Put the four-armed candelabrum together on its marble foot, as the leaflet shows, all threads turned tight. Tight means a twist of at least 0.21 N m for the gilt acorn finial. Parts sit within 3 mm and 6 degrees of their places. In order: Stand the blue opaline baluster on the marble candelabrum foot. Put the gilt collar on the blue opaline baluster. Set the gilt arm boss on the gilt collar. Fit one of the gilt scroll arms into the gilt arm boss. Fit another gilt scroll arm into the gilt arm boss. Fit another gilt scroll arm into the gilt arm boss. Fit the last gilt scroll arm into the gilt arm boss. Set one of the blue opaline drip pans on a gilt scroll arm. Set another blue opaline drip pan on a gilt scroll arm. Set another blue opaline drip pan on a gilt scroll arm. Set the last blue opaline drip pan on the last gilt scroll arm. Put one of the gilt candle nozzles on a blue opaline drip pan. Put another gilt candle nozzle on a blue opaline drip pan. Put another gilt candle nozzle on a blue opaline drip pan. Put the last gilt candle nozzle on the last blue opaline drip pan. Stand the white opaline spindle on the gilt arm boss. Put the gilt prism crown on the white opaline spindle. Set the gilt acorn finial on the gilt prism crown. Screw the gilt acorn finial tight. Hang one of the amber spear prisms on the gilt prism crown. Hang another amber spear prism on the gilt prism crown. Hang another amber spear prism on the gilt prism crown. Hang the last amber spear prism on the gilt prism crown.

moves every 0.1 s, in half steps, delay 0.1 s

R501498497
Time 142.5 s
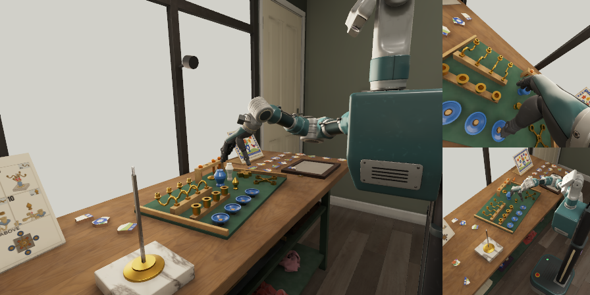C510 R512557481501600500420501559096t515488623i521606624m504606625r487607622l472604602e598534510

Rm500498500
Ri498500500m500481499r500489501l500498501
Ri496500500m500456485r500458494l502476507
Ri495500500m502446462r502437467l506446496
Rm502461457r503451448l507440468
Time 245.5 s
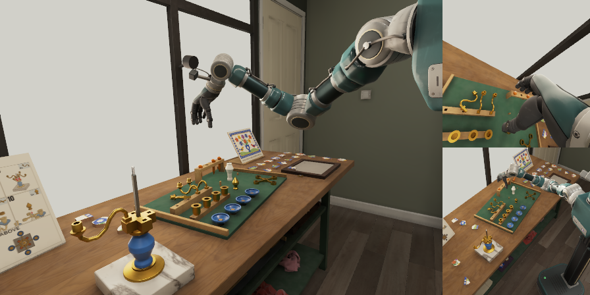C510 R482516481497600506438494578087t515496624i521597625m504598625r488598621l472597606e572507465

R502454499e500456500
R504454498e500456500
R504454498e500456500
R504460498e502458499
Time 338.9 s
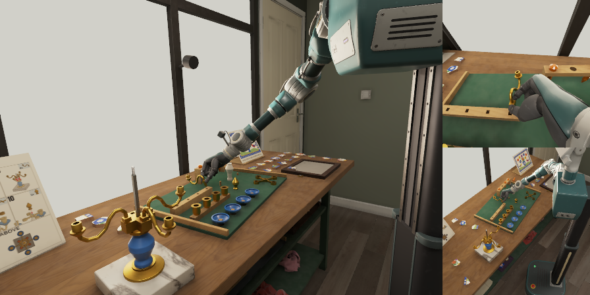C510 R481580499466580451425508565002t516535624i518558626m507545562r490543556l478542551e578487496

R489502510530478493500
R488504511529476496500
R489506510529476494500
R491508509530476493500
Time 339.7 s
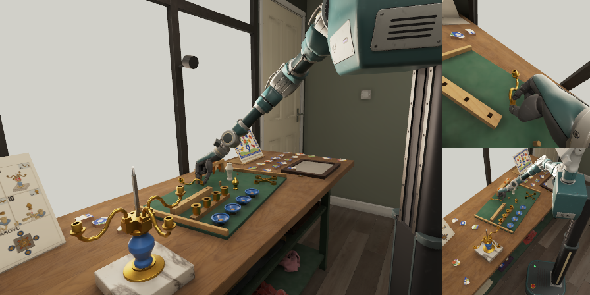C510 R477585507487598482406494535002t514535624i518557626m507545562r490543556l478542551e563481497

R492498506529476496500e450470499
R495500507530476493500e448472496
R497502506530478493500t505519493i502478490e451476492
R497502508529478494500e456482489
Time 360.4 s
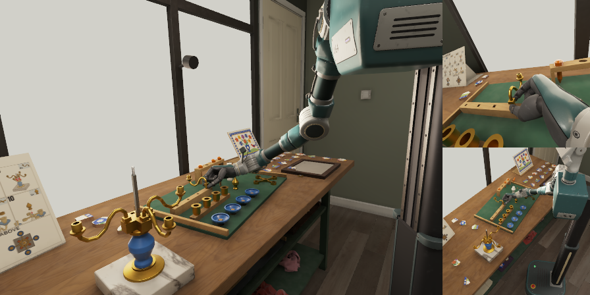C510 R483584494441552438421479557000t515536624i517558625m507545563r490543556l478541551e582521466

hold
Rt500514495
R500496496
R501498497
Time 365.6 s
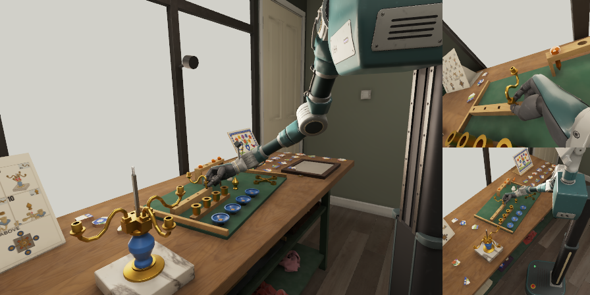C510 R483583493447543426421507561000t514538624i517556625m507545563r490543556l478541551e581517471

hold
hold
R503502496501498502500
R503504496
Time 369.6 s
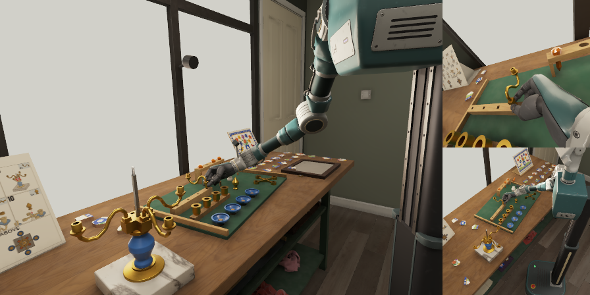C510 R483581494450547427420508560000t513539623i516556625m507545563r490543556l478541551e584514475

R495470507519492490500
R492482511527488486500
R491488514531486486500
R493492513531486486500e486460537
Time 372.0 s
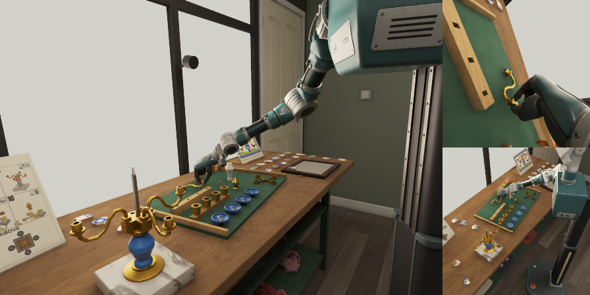C510 R477587512491591540401489502000t513539623i517556624m507545563r490543556l478541551e577505484

R502514499512496501500
hold
R502496499501500502500
hold
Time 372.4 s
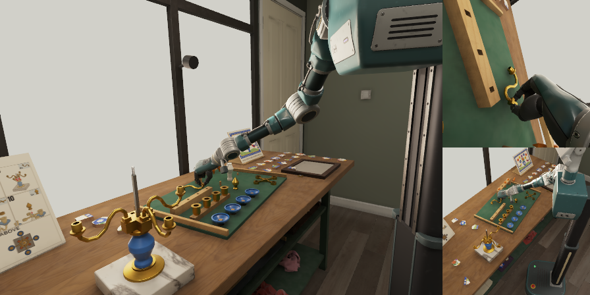C510 R477588512490589545401489500000t513539623i517556624m507545563r490543556l478541551e577507482

hold
R501508497
R501516497
R503512496
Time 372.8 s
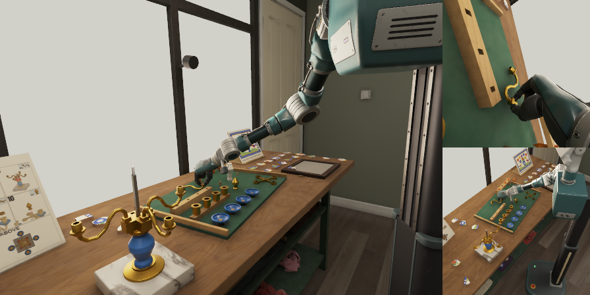C510 R477590512490589544401489500000t514538623i517556624m507545563r490543556l478541551e577508481

hold
hold
Rt503507498i501493498l500501499
Rt502503499i500497499
Ri500496499l501500500
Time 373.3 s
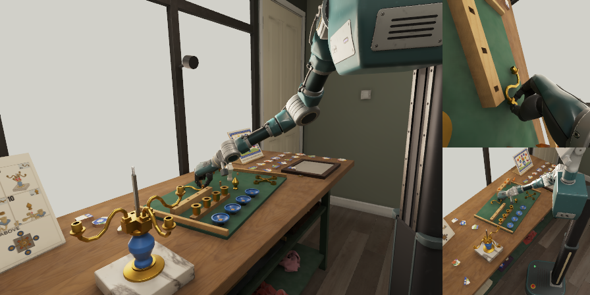C510 R477591512489589544401488500000t514538623i517556625m507545563r490543556l478542551e577509481

R502498499m499500501r500500501l501499501
R503498501t501505499
hold
hold
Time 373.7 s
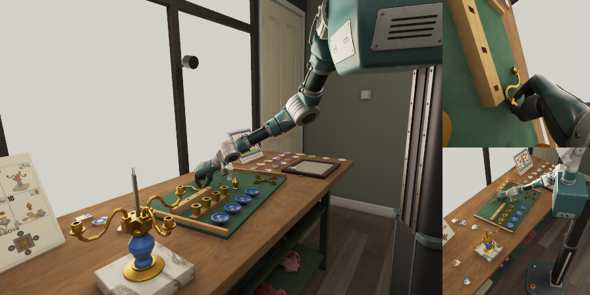C510 R477591512490589544401488500000t514537624i516556625m506545564r490543557l478541551e577509481

R501498497
hold
Rt500503499i500497499
Rt500499500i500499500
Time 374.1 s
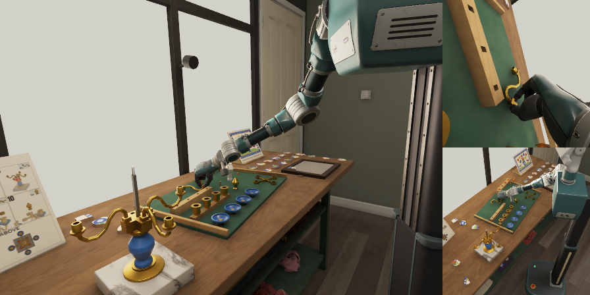C510 R477591512490589544401488500000t514537624i516556625m506545564r490543557l478541552e576509481

Ri500501500
Rt500499500i500502500
Rt501498500i500503500
Rt500497500
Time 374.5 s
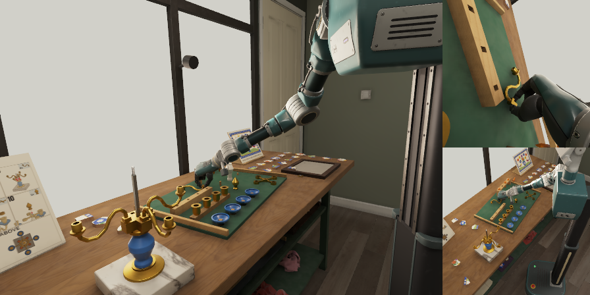C510 R477591512490589544401488500001t514535624i516558625m506545564r490543557l478541552e576509481

Rt500492500i499508500m500500502r500499502l500499502
Rt500493500m500497504r500500504l501497503
Rt501495500m500498505r500499504l500499505
Rt501497500m500500503r500497504
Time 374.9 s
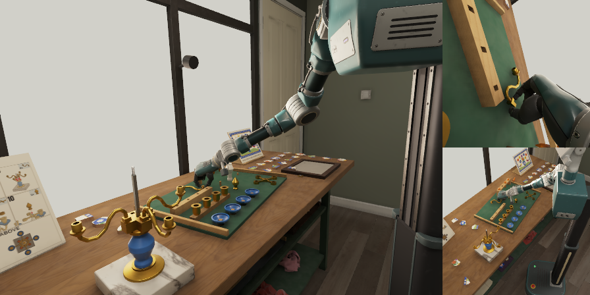C510 R477591512490589544401488500011t514528624i515566625m506543567r490542560l479539554e576509481

Rm500500502r500498504l500499503
Rt501498501m500500502r500500504l500500502
Rt501498501m500500502r500500502l501500502
Ri500500501m500500502r500500502
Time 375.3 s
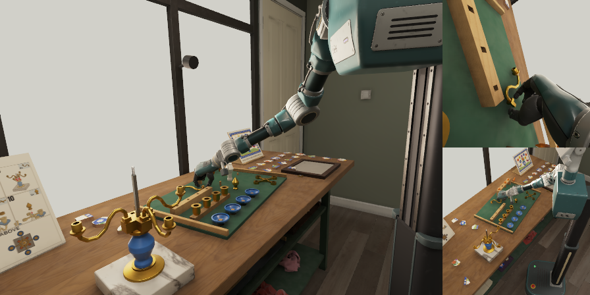C510 R477591512489589544401488500013t514527624i515567625m506543570r490540565l478539558e576509481

Rt502498500m500500502r500500501
R503490494t502496500i500501500m500500502
R506472486m500500502
R506458481504500500500t500499500m500501502
R505458479512500496500t499501500
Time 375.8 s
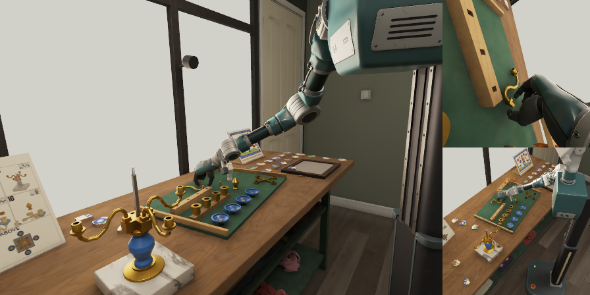C510 R477587511490589545401489500017t516524624i515568625m506542573r490540566l479539559e579507482

R502470478518500495500
R499484476523500492500e497512490
R499500480523500492500
R498510488518500495500
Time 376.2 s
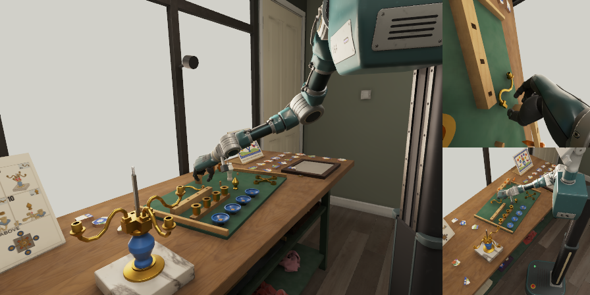C510 R477582507494582557400493498016t515525624i515569625m506543574r490540566l479539559e580509480

R501514493510500497500
R501506497504500500500
hold
hold
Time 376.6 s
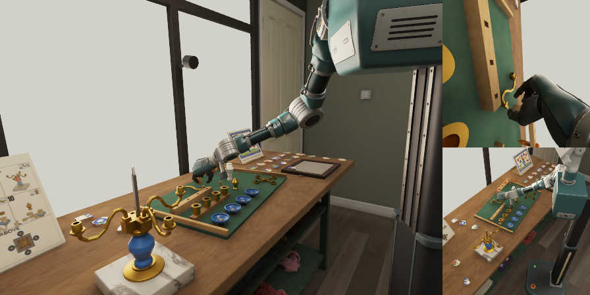C510 R477584506495578562400495498016t515525624i515569625m506543574r490540566l479539559e579511478

hold
R502514504
R500530509
R500536509
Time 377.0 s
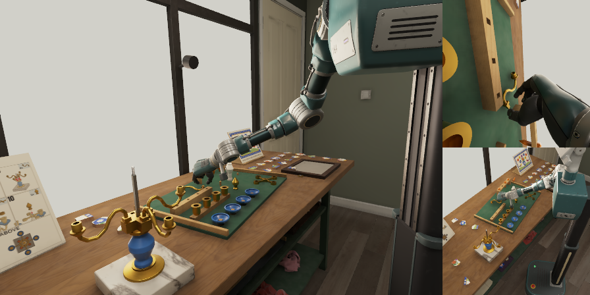C510 R477587507495578562400495498016t515525624i515569625m506543574r490540566l479539559e578513477

R499530507
R502516504
R502504499
hold
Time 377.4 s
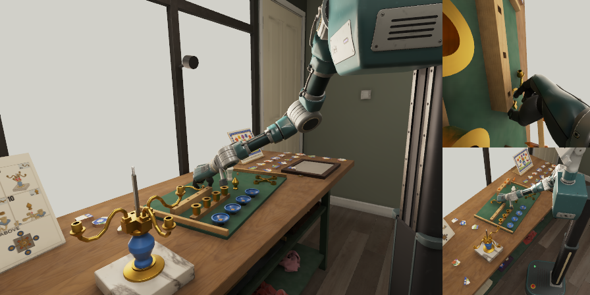C510 R477591509495578562400495498016t514525624i515569625m506543574r490540566l479539559e576514475

Rt501500500
Rt501502500i499497500
Rt501504500i499495500
Rt501504500i500495500
Rt502505500i501494500
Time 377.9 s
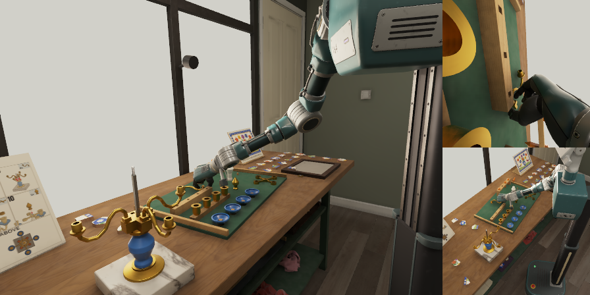C510 R477592509495578562400495498012t513527624i515565626m506543574r490540566l479539559e576515475

Rt502505500i501494500
Ri501494500
Rt502505500i501494500
Rt502505500i501494500
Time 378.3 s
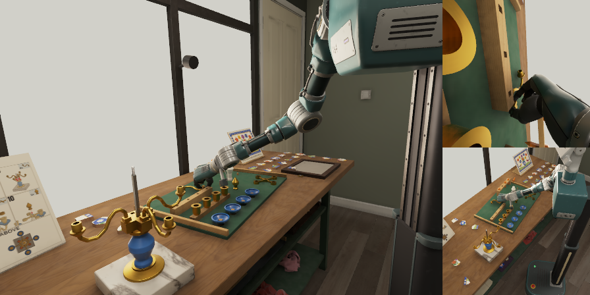C510 R477592509495578562400495498005t513531624i516559626m506543574r490540566l479539559e576515475

Rt502502499i500497499
Rt502507498i501492497m500500499r500500499
Rt503513496i502487495m500500497r500500497l500500497
Rt503517495i503485494
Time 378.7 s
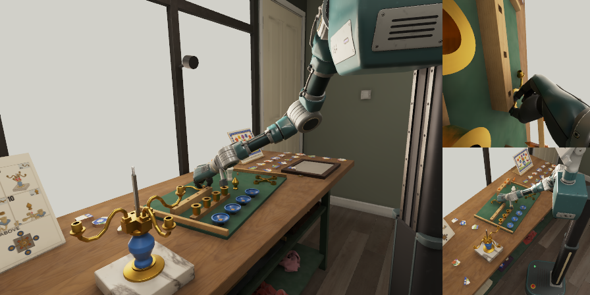C510 R477592509495578562400495498004t513531624i516556626m506543573r490540565l479539559e576515475

Rm500500497r500500497
Rt502517495i502485494m500500497r500500497l501501498
Rm500500497l501501498
Rm500500497r500500497l501501498
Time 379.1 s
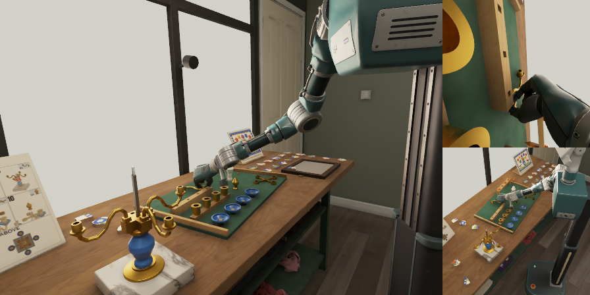C510 R477592509495578562400495498002t514532624i516556625m506544569r490540561l479540555e576515475

Rt503512497i502490496m500500497l500500498
R502494499t502508498i501494498m500500497r500501497l500500498
R502476499m500500497
R502458499497502499500i501493498m500501498l500501499
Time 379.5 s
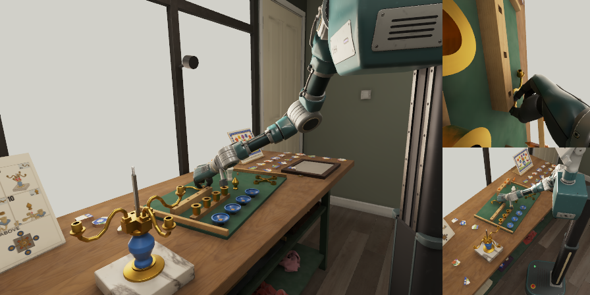C510 R477591509495578562400495498003t514532624i516556626m506544566r490540558l479540553e577514476

R502456499486506498500r499502499
R502466499475510500500
R501474497468512499500t503508498i501491497
R502478495465514498500t503509497i501489496
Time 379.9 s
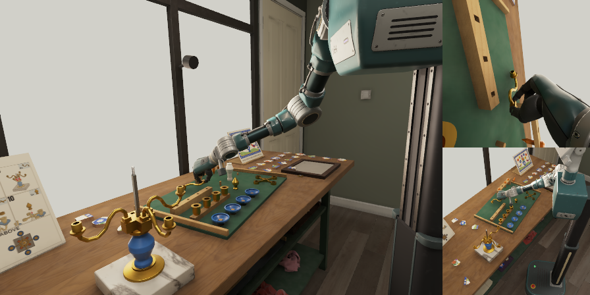C510 R477584509498586551400496504003t513533624i516557626m506545564r490542557l478541552e577507482

R503480494464514501500t503511497i502488496m500500499r500501499l500500499
R505484493464514501500t503512497i502486495
R505484493464514501500t503514496i502485494
R505486493463514503500t504516495i503483493l500501500
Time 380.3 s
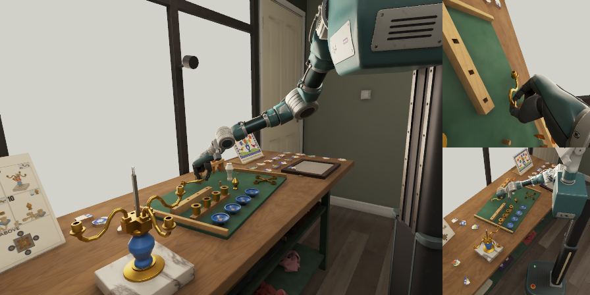C510 R478581507503596527401499515003t513533624i516556626m506545563r490543556l478541551e577501487

R504488491463514503500
R506488490463514503500i503484494
R506488490464512505500t503516495
R509490491465514507500
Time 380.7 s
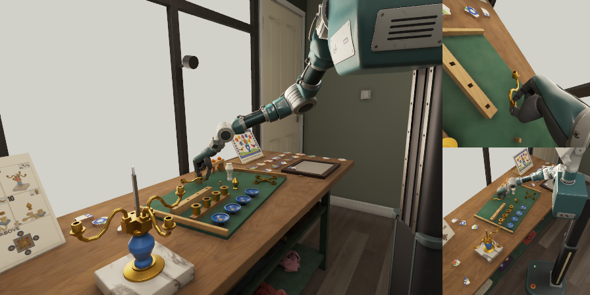C510 R479578504501600500403501526003t514533624i516556626m506545563r490543556l478542551e578497490

R508490489465514507500
R509492486466514509500
R509492486464514510500
R509494486464512510500
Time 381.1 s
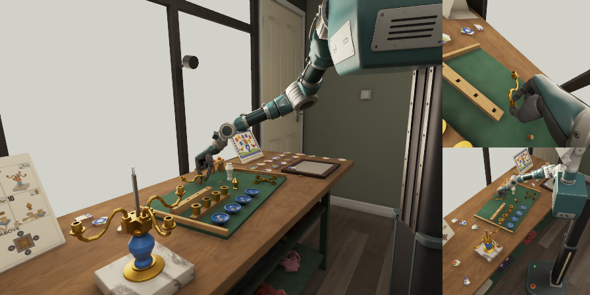C510 R480577501494597475406503535003t514533624i517557626m506545563r490543556l478542551e580496491

R509494486465512511500
R508496485465514511500
R510498485466514513500
R510500484466514513500
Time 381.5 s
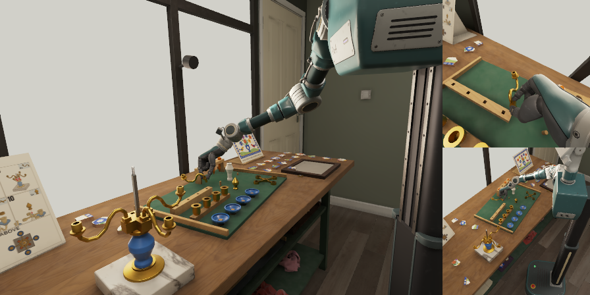C510 R481576498483586452410506543003t514533624i517557626m506545563r490543556l478542551e583500488

R510502485466514513500
R509504486469514514500
R509510486475510513500
R507514487482508509500
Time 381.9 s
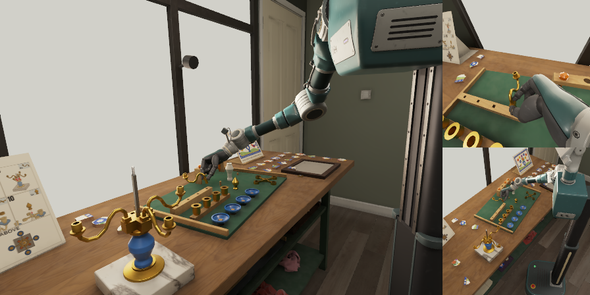C510 R482576495469570436414508550003t514533624i517557626m506545563r490543556l478542551e585508481

R503510492491504505500
hold
hold
hold
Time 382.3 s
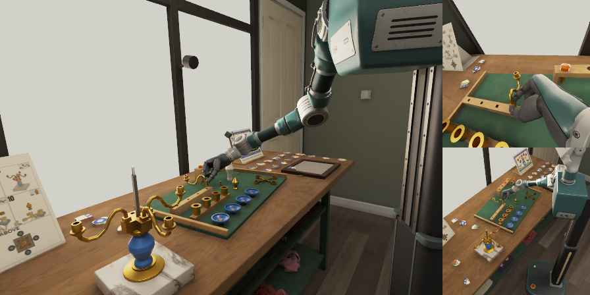C510 R482578494465565433415508552003t515533624i517557626m506545563r490543556l478542551e585510479

hold
hold
hold
R502496495
hold
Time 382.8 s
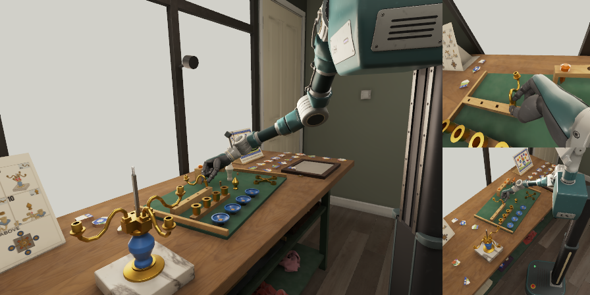C510 R482578494465565433415508552003t515533624i517557626m506545563r490543556l478542551e585510479

hold
hold
R504502498499504507500
R505504497498510514500
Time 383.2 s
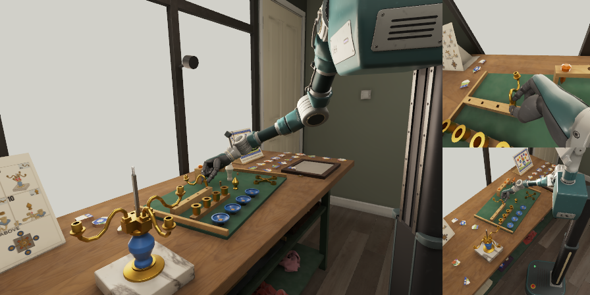C510 R482578494465565433415508552003t515533624i517557626m506545563r490543556l478542551e586511478

R511506494500514521500e518528466
R510504497500516522500e517532459
R510506497500514518500t501515495i502483493
R507504496500510513500
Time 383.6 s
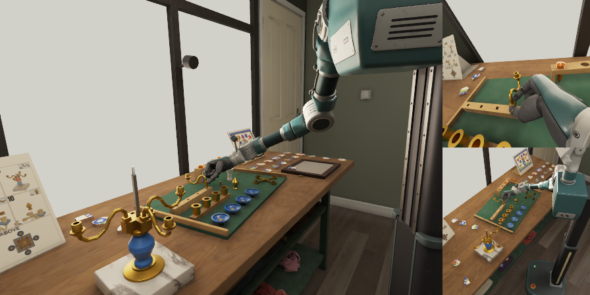C510 R483579494449559437420496560003t515533624i516557626m506545563r490543556l478542551e589517470

R504500498502506508500
hold
hold
R499498498499496503500
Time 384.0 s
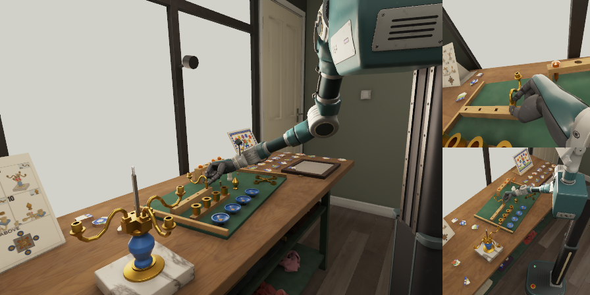C510 R483580494444557439423492563003t515533624i516556626m506545563r490543556l478542551e590519468

R499500498501492506500
R499498498502492504500
R501498497501496502500
hold
